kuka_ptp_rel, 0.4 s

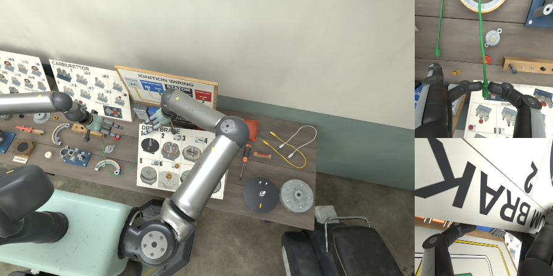R joints 103 28 -116 99 -50 9 34, 559 -56 210, 8 30 -95, -63 75 18, 23, tips 0 -22 129, 23 107 124, 0 19 131, -23 99 132. L joints 104 50 -123 118 -59 -8 63, 483 244 160, 14 -6 -99, 2 100 -6, 7, tips 0 16 128, 23 -84 143, 0 -9 130, -23 -77 145. Torso joints 846. Base. Camera 115 -355 1208, 37 7 -93, 19 -98 0

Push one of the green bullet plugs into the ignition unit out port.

R: PTP_REL {A1 -0.42, A2 3.30, A3 -0.11, A4 2.33, A5 2.85, A6 -1.02, A7 -3.64}
R: GRIP(27.1)
R: SET_middle({middle_x 0.0, middle_y 1.1, middle_z 1.0})
L: PTP_REL {A1 -0.01, A2 0.03, A3 -0.01, A4 -0.04, A5 0.03, A6 0.02, A7 -0.07}
L: GRIP(0.0)
